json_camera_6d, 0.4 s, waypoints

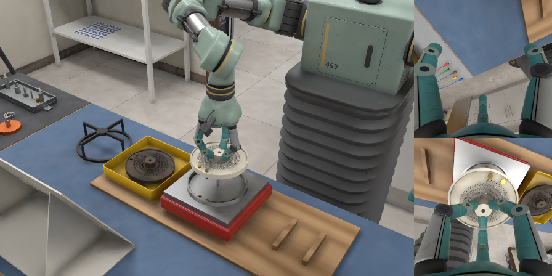R 29 32 1040, 0 83 56, -64 -43 63, 22, tips 0 -18 145, 17 9 145, -17 9 146. L 437 129 773, 0 83 56, -82 -32 48, 142, tips 0 82 147, 71 -41 147, -71 -41 147. Base. Camera 779, 0 -83 -56
{"right": {"position": [0.029, 0.032, 1.040], "rotation": [-0.765, 0.363, -0.533, -0.645, -0.427, 0.634], "gripper": 0.022, "thumb": [0.000, -0.018, 0.145], "index": [0.017, 0.009, 0.145], "middle": [-0.017, 0.009, 0.146]}, "left": {"position": [0.437, 0.129, 0.773], "rotation": [-0.574, 0.461, -0.677, -0.819, -0.321, 0.476], "gripper": 0.142, "thumb": [0.000, 0.082, 0.147], "index": [0.071, -0.041, 0.147], "middle": [-0.071, -0.041, 0.147]}, "base": [0.000, 0.000, 0.000]}

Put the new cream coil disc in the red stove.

{"right": {"position": [0.023, 0.048, 1.055], "rotation": [-0.705, 0.400, -0.585, -0.709, -0.394, 0.585], "gripper": 0.007, "thumb": [0.000, 0.004, 0.132], "index": [-0.013, -0.007, 0.124], "middle": [0.013, -0.008, 0.124]}, "left": {"position": [0.438, 0.129, 0.773], "rotation": [-0.574, 0.461, -0.677, -0.819, -0.321, 0.476], "gripper": 0.142, "thumb": [0.000, 0.082, 0.147], "index": [0.071, -0.041, 0.147], "middle": [-0.071, -0.041, 0.147]}, "base": [0.000, 0.000, 0.000]}
